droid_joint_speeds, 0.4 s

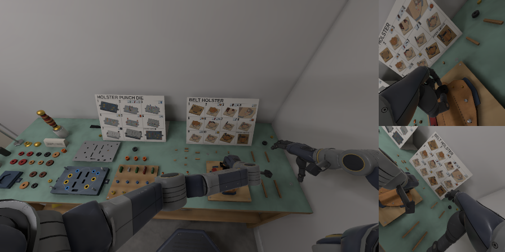R joints 97 87 -108 107 90 -38 -14, 408 -379 232, 0 0 -100, 94 34 0, 96, tips 15 -28 114, 22 121 114, 4 122 116, -12 122 112, -28 115 94. L joints -45 49 -48 33 -4 -72 78, 454 -197 53, 0 15 -99, -100 0 0, 12, tips 17 -28 107, 18 -65 108, 7 -45 63, -10 -43 56, -22 -42 51. Torso joints 729. Base. Head 3 48. Camera 112 2 769, 67 4 -74, 5 -100 0

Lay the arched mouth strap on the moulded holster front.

[0.00, 0.01, 0.00, 0.01, -0.01, 0.00, 0.02, 0.00, 0.000, 0.000, 0.000, 0.000, 0.000, 0.000, 0.000, 0.000, 0.000, 0.000, 0.000, 0.000, 0.000, 0.000, 0.000, -0.54, 0.42, 0.07, -1.08, 0.10, 0.12, -0.09, 1.00, 0.000, 0.000, 0.000, 0.000, 0.000, 0.000, 0.000, 0.000, 0.000, 0.000, 0.000, 0.000, 0.000, 0.000, 0.000, 0.000, 0.000, 0.000, 0.000, 0.00, 0.00]
